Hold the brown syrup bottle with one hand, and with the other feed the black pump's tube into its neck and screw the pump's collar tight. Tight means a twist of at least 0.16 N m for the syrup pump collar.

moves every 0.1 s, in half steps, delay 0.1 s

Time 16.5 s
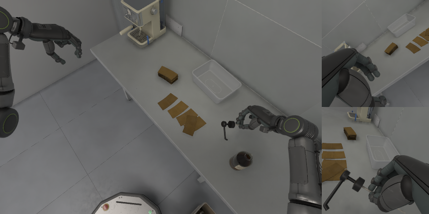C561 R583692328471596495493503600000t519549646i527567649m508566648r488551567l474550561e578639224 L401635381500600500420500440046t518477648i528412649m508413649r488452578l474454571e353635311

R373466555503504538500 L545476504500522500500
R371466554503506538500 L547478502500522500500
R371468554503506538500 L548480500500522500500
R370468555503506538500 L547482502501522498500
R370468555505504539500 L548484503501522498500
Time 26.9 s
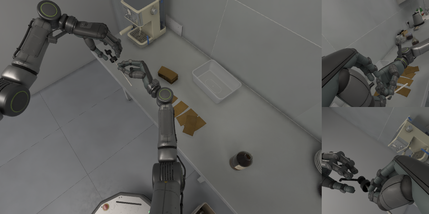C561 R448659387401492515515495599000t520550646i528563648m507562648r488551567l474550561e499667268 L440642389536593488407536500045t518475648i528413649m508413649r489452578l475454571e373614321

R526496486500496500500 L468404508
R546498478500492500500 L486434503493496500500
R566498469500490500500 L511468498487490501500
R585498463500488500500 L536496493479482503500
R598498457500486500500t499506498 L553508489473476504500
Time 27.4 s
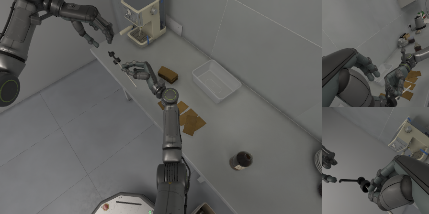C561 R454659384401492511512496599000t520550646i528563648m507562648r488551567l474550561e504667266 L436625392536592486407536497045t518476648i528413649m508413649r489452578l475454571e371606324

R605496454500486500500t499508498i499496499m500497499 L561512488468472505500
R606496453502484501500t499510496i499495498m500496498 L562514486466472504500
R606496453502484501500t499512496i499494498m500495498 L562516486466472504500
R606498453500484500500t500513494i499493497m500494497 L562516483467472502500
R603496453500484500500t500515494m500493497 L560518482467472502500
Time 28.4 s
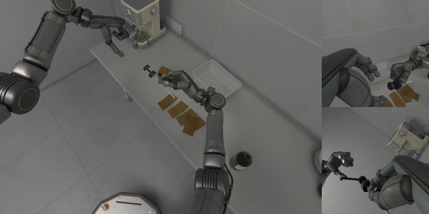C561 R496659365401492491491496600000t521552646i528562648m507561647r488551567l474550561e536660261 L462632386542581459416518449045t518476648i528413649m508413649r489452578l475454571e385611320

R559496472502490501500 L562526472467472500500
R550496475500492500500i498492497 L562526472466472497500
R539498480500492500500 L563528470466472497500
R529498486 L563530467466472497500
R514496490 L564530465466472497500
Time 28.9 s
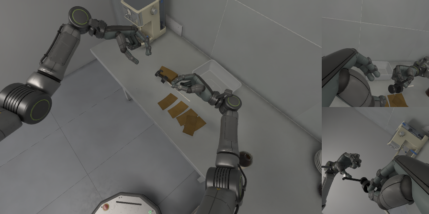C561 R509659360401492485485496599000t521552646i528563648m507561647r488551567l474550561e543655261 L476637381552570450428504430045t518476648i528413649m508413649r489452578l475454571e391618315

R504496493 L561528466468472498500
L552524469473476497500
L540518476479482498500
L523510484487488498500
L510502492494494498500
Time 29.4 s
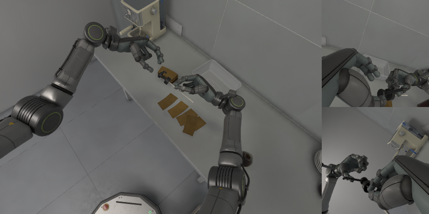C561 R512659359402492484484496599000t521552646i529563648m507561647r488551567l474550561e544654261 L488642375562558447442489419045t518476648i528413649m508413649r489452578l475454571e398626309

R497496498
hold
L496498495
hold
L495512489497496491500
L492536480492492476500
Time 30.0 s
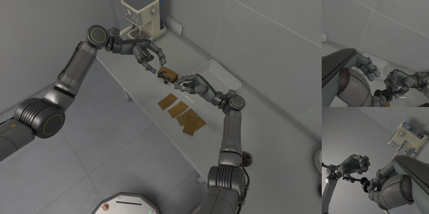C561 R512659359402492483484496599000t521552646i529563648m507561647r488551567l474550561e544654262 L490643374564556447444487418045t518476648i528413649m508413649r489452578l475454571e399627308

L502556468489490469500
L524560456492492473500
L540548454495494482500
L545536458
L533522469
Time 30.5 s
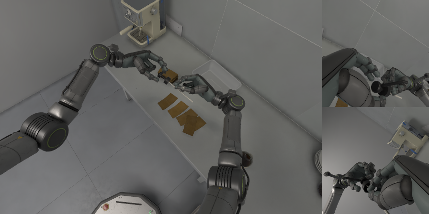C561 R511659359402492484484496599000t521552646i529563648m507561647r488551567l474550561e544654262 L493652369574542448446491416045t518476648i528413649m508413649r489452578l475454571e399639300

L517510482
hold
hold
hold
hold
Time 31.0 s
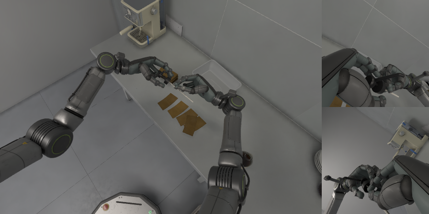C561 R512659359402492484484496599000t521552646i529563648m507561647r488551567l474550561e544654262 L498655365575541448447491416045t518476648i528413649m508413649r489452578l475454571e401641297

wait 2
L498496496t500499500i500501500m500501500
L498494496t500495500i500505500m500504500
L497492498t500492500i500508500m500508500
Lt500490500i500510500m500510500
Lt500495500i500506500m500505500
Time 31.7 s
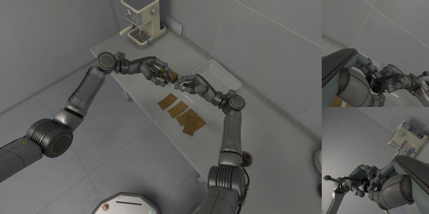C561 R512659359402492484484496599000t521552646i529563648m507561647r488551567l474550561e544654262 L498654365575541448447491416033t518470648i528419650m508419649r489452578l475454571e402641297

Lt500496500i500505500m500505500
Lt501490497i499505498m500505498r500500499l500500499
Lt502478493i499510497m499509496r500500496l500500497
Lt503473491i498512496m499511495l501500497
Lt502476492r500500496l501499497
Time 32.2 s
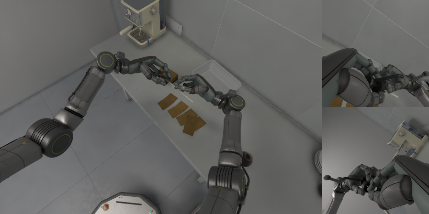C561 R512659359402492484484496599000t521552646i529563649m507561647r488551567l474550561e544654262 L498654365575541448447491416024t518465648i528423649m507423649r489452576l475454569e402641297

Lt502476492i498513496m500512495r500500497l501499497
Lr500500497
Lr500500497l500500497
Lr499499497
Lr499499497l500499497
Rt499508497i498497499m500499499r500500501l500500501 Lt502478493r500499497
R499496497t497483503i501515503m501513502r500497503l501498503
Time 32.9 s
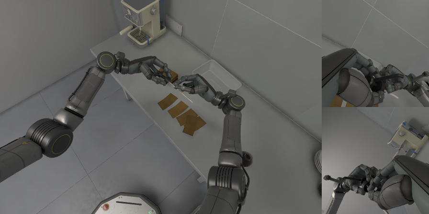C561 R511659359402492484484496599000t521553646i529563649m507561648r488551567l474550561e544654262 L498654365575541448447491416024t518465648i528424649m508423649r488452570l475452563e402641297

R513494499t498463504i501535503m501537503r500497508l501499505 Lm499511496r500499498l500499498
R534494503t498454503i502545500m501549501r500498510l501498505
R562494500t499460499i499532498m500538499l500499504
R589494492499502497500i499518497r500500505 Lr499498499l500499500
R603498472499506494500r500500502l500500502
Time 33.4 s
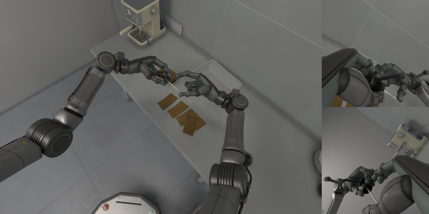C561 R516658359402492484484496599081t518509650i530607650m508608650r488548577l474547567e546652264 L498654365575541448447491416023t518465648i528424649m507424649r488451567l474451561e401641297

R609502445499512494500l500500502 Lt502479493i498512496
R605510418498516492500 L489492498501498503500
R600512400498520492500l501500502 L473484501502492511500i498512497
R595514393498520492500 L453474510504486519500t502477493
R593516392497520493500 L434464516505480529500
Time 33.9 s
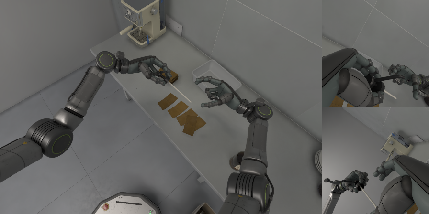C561 R538660349400496492492497600098t518498648i529613649m507614649r488548579l474547569e558649252 L497654366575543449448491415023t518465647i528424649m507424649r488449567l474450561e401641296

R593516392496520492500l500499501 L421458522506476535500
R593516392496520492500 L414456525506474538500
R595516390497520491500 L413456526506472538500t503479494m500510497
R595516390498520492500 L413454526507472540500
R595518390498520492500 L415454527507472540500t503480494i499511496m500509496
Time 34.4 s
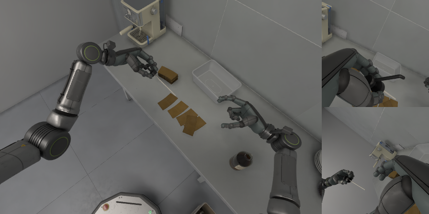C561 R558664328400502506506500600098t518498648i529613649m507614649r488548579l474546571e571648225 L482647371570561464466484407023t517465647i528424649m507424649r488449567l474450561e398644296

R595518390497520493500 L415454527506474542500t502481495i499510497
R595518390496520492500 L415456527507474540500t502482495m500508497
R593516392497520491500 L415456527506474542500t502481494
R593516392497520491500 L416456526507474540500t502480494
R593516392498520492500 L416456526506472542500
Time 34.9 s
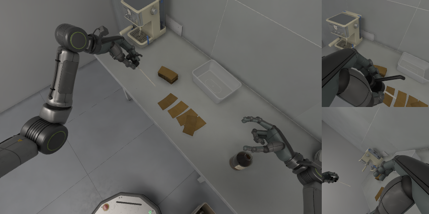C561 R578669307403509521521501598098t518498648i529613649m507614649r488548579l474546571e580640204 L464640378556581479490482402024t517466648i528424649m507424649r488449566l474450561e396640300

R590520394498520492500 L416456526507472543500
R584526399498520492500 L416458526507472543500
R573536412497520491500 L417458527506474542500
R556550427497520491500 L419458528507474540500
R536566445497520491500 L422460527505476539500
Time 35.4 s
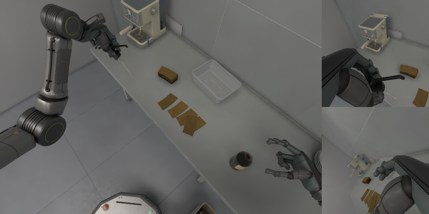C561 R596673288407515534534501594098t518498648i529613649m507614649r488548579l474546571e583633190 L448633383536593491512486402024t517465648i529424649m507424649r488449567l474450561e397633305

R517582463497520493500 L429464525506476538500t503481495
R500592478497520493500 L435468522504480534500
R488594492497518493500 L445472518505482529500
R482586502497516493500 L451476516505484525500
R479574506497512493500 L458480513503486521500
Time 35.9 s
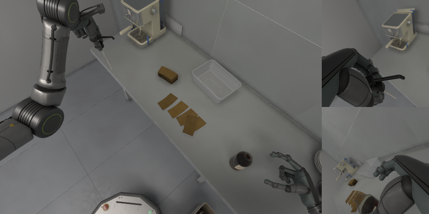C561 R602691280414521547548500588098t518498648i529613649m507614649r488548579l474546571e578640187 L431626390510600499532496405024t518465648i529424649m507424649r488449566l474450561e398625309

R484552506499508494500 L467484510503490517500t503482495
R489528502
L490494501t502483495
R497500498
hold
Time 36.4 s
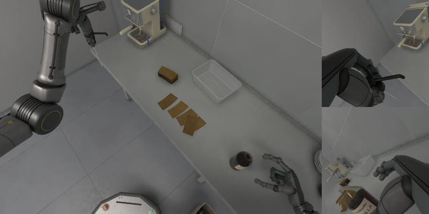C561 R600702281418524552553500585098t518498648i529613649m507614649r488548579l474546571e574646189 L425623392499600501538502408024t518466648i529424649m507424649r488449566l474450561e399623310

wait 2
Rt500499500i499502500r500499501
Rt500495500i498504501m499503500r500497513l501499504
Rt500492500i497505501m498507501r498508543l501501530
Rt500491499i497505500m498510500r495548562l497528555
Ri498505499r495579548l491570547
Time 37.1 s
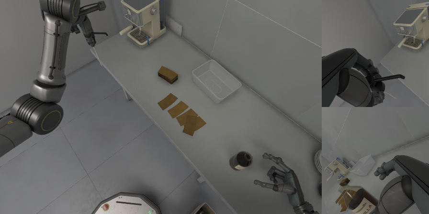C561 R600702281418524552553500585110t518491648i526619650m506619650r488548610l476543591e574646189 L425623392499600502538502408024t518466648i529424649m507424649r488449566l474450561e399623310

Ri499505499r498567521l491573519
Rr502528502l496543497
Rr502509498l499516493
R493498500t500501500i500496501m500498500r501501499l500497501
R475506512500502500500t500505501i500492501m500494500r500498499l500496502
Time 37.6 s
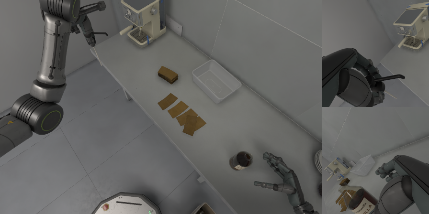C561 R600702281418524552553500585114t518487647i525624648m505624649r485621646l467618625e574646189 L425623392499600502538502408024t518466648i529424649m507424649r488449566l474450561e399623310

R455514525t500508501i500490500m500491500r500493500l500494503
R435516536t500510501i500490500m500490500r500491500l500499500
R425514544t500510500i500496500m499495500r500495500l500498501
R421510546t500504500i500496500m499495500r500495500l500498501
R421508546t500504500m500496500r500496500
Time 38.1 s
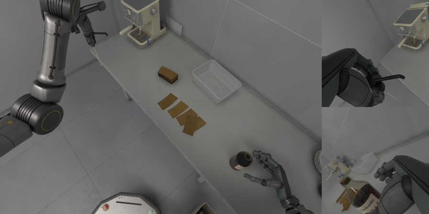C561 R590705287418524552554500584094t518500648i525611649m505613649r485614645l467611628e571649187 L425623392499600502538502408024t518466648i529424649m507424649r488449567l474450561e399623310

R425506544t500506500i500496500m500497500
R432504541t500501500i501500500r500499500
R442502533t500503500i500498500m500498500r500499500
R455500525t500498500i500501500m500499500
R471500514t500499500
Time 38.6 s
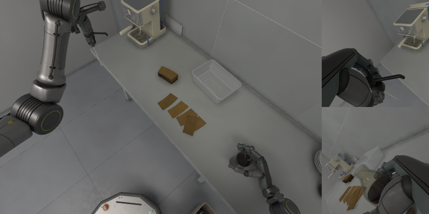C561 R576707296418524552554500584086t518504648i525607649m505609649r485610645l467611628e566654186 L425623392499600502538502408024t518466648i529424649m507424649r488449566l474450561e399623310

hold
hold
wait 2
Rt500502500i500497500m500496500r500497500l500497501
Rt500504500i500495500m500495500r500495500l500496502
Rm500495500
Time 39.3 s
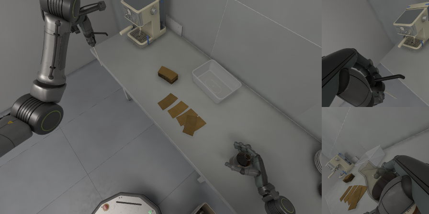C561 R574707298418524552554500584087t518503648i525608649m505608649r486609645l467610628e564656186 L425623392499600502538502408024t518466648i529424649m507424649r488449566l474450561e399623310

Rt500504500i500495500m500495500r500495500l501495501
Rt500504500i500495500m500495500r500495500l500496500
Rt500504500i500495500m500495500r500495500l500502499
Rt500504500i500495500m500495500r500495500
Rt500504500i500495500m500495500r500495500
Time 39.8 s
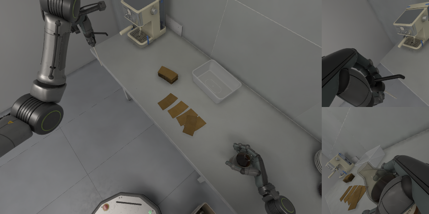C561 R574707298418524552554500584072t518509648i525600649m505600649r486601645l468601631e564656186 L425623392499600502538502408024t518466648i529424649m507424649r488449566l474450561e399623310

Rt500504500i500495500m500495500r500495500
Rt500504500i500495500m500495500r500495500
Rt500504500i500495500m500495500r500495500
Rt500504500i500495500m500495500r500495500
Rt500504500i500495500m500495500r499495500
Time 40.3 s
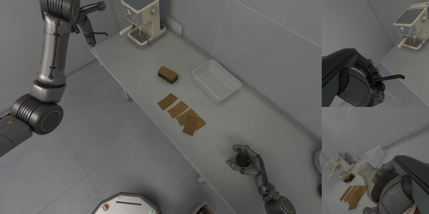C561 R574707298418524552554500584060t518515648i525593649m505593649r486594645l468602631e564656186 L425623392499600502538502408024t518466648i529424649m507424649r488449566l474450561e399623310

Rt500504500i500495500m500495500r499495500
Rt500499500i500495500m500495500r500495500
Rt500499500i500495500m500495500r500495500
Ri500495500m500495500r500495500
Ri500495500m500495500r500495500
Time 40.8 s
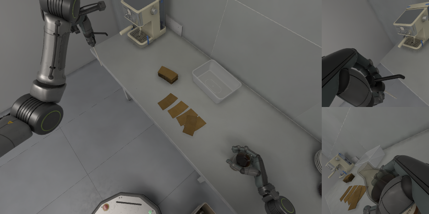C561 R574707298418524552554500584049t518517648i525584649m505584649r485585645l468602631e564656185 L425623392499600502538502408024t518466648i529424649m507424649r488449566l474450561e399623310

Ri500495500m500495500r500495500
Ri500495500m500495500r500495500
Ri500494500m500495500r500495500
Ri500499500m500495500r500495500
Rm500495500r500495500
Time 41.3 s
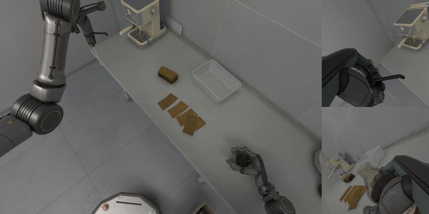C561 R574707298418524552554500584041t518517648i525577649m505576649r485577645l468602631e564656186 L425623392499600502538502408024t518466648i529424649m507424649r488449566l474450561e399623310

Rm500495500r500495500
Rm500495500r500495500
Rm500495500r500494500
Rm500495500r500500499
Rm500495500
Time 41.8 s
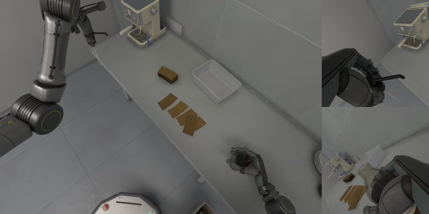C561 R574707298418524552554500584038t518517648i525577649m505568649r485571645l468602631e564656186 L425623392499600502538502408024t518466648i529424649m507424649r488449566l474450561e399623310

Rm500495500
Rt500510499i500496499m500499499
Rt501521497i500490497m500498498r500499500
Rt502531493i500485495m500496496r500498499l500503499
Rt502529493i499485495m500495497
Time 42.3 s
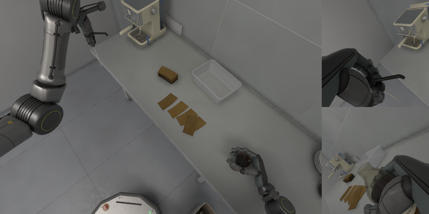C561 R574707298418524552554500584031t518521648i525575649m505563649r485572644l468603631e564656185 L425623392499600502538502408024t518466648i529424649m507424649r488449567l474450561e399623310

R498496499t502523495r500496499l500502499
Rr500496499
Rt501521496i500490498
Ri500491498r500496499
hold
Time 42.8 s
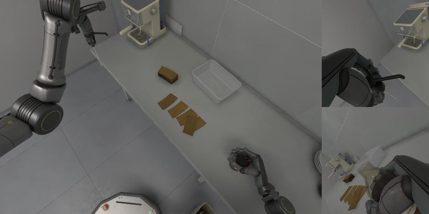C561 R574707298418524553554500584018t519529646i524571647m505560646r485571644l468602631e564656185 L425623392499600502538502408024t518466648i529424649m507424649r488449566l474450561e399623310

R497494501
R492478502
R483456508
R469432518500498500500 L497498498501500498500
R453418527498496499500
R431428538498496499500
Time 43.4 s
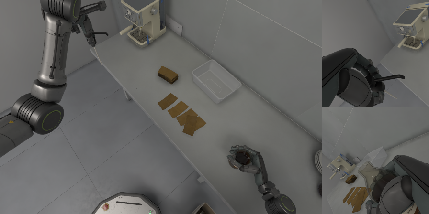C561 R571701300418524552554500584019t518529646i524571647m505560646r485571644l468602631e566654183 L425623392499600502538502408024t518466648i529424649m507424649r488449566l474450561e399623310

R412444552499496497500t501521495r501495498l500504499 L495498497501500498500
R396464563501496498500
R386478571501496498500 L497498498499500497500
R380484572500494500500i500489497r500496499
R380486572 L497496498501500498500
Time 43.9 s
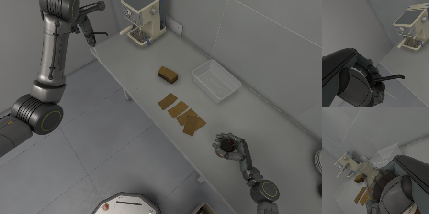C561 R552693312416523550551500586019t517529646i524571647m505560646r485571644l467605630e563657183 L425623392500600502538502408024t518466648i529424649m507424649r488449566l474450561e398623310

R380486572499496497500 L497496498501500498500
R380488572499496497500
R379488574499496497500 L497498498501500498500
R379488574499496497500
R379488574499496497500t503521496r501495498
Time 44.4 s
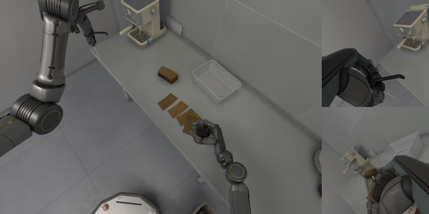C561 R530692325415523547548500588018t517529646i525571647m505560646r485571644l467605630e549669194 L425623393501600502538502408024t518466648i529424649m507424649r488449566l474450561e398623310

R381488575499494497500 L496498495
R380488572
R380488572499496497500
R380488572499496497500
R380488572499496497500
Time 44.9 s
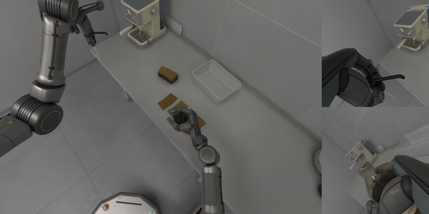C561 R503690342413523544545500589019t517529646i525571647m505560646r486570643l467605630e531679209 L425623393501600503538502408024t518466648i529424649m507424649r488449566l474450561e398624310

R379488574499494497500
R380490572
R379488574499496497500
R380488572499496497500
R378488572499496497500
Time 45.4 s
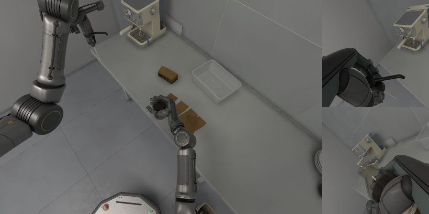C561 R479689358412522541542500591019t517529646i525571647m505560646r486570643l467605630e511683225 L425623393501600503538502408024t518466648i529424649m507424649r488449566l474450561e398624310

R379488571499496497500
R380488572499496497500
R380488572499496497500t504521496i500490498
R380490572498496496500
R379490571498496496500
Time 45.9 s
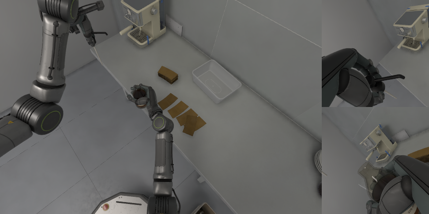C561 R454688373410522538539500592019t517529646i525571647m505560646r486570643l467605630e493680241 L425623393501600503538502408024t518466648i529424649m507424649r488449566l474450561e399624310

R380490572499496497500i499491498 Li497511497m501507497
R383488571499496497500
R391488567499496497500
R400490561
R414490551499498497500 Lt501481495
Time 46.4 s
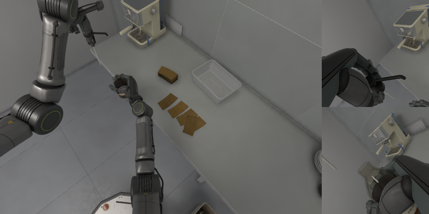C561 R430687388409522535536500593020t518529646i524572648m505560646r486570643l467605630e479672258 L425623393501600503538502408024t518466648i527424649m509424649r488449566l474450561e399624310

R425492544499498497500
R440492537
R452494528
R469494518
hold
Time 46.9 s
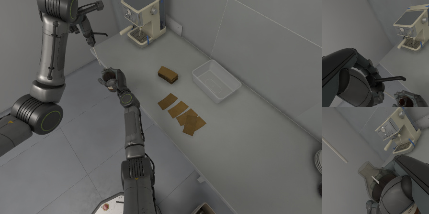C561 R416686397409522534535499594020t518529646i524572648m505560646r486570643l467605630e472663270 L425623393502600503538502408024t517466648i527424649m509424649r488449566l474450561e399624310

R496494499499500497500
hold
R502496497498500496500i500489497r500495498 Lt503482495i499510497m499506498
hold
hold
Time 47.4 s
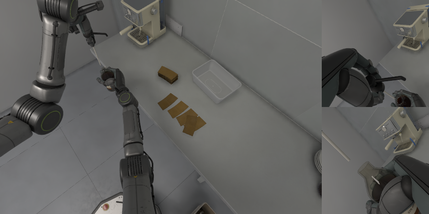C561 R415686397409523534535499594019t518529646i525572648m505560646r485570643l467605630e471661272 L425623393502600503538502408024t517466648i527424649m508424649r488449566l474450561e399624310

R499494497
hold
hold
hold
L502496497
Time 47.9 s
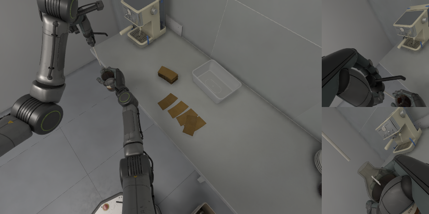C561 R415686398409523534535500594019t518529646i525572647m505560646r485570643l467605630e471661272 L425623393502600503538502408024t517466648i527424649m508424649r488449566l474450561e399624310

hold
hold
L501496496
R501494496
hold
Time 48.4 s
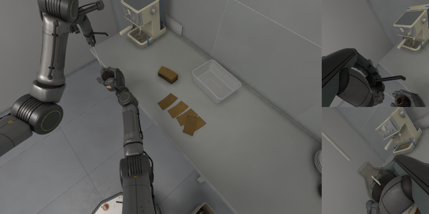C561 R415686398409523534535500594019t518529646i525572647m505560646r485570643l467605630e471661272 L425623393502600503538502408024t517466648i527424649m508424649r488449566l474450561e399623310

hold
L495508497500500493500
L492520497499496487500
L489540498499486487500
L491552496498474489500
L496560495499464494500
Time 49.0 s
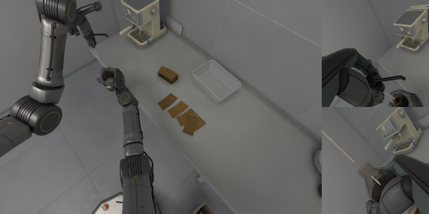C561 R415686397409523534535500594019t518529646i525572647m505560646r485570643l467605630e471661272 L424626393506600502540499409024t517466648i527424649m508424649r488449566l474450561e397626310

L502564494499456497500
L503562495500452500500
L503558495499450502500
L501556496499450502500
L501554496499450502500
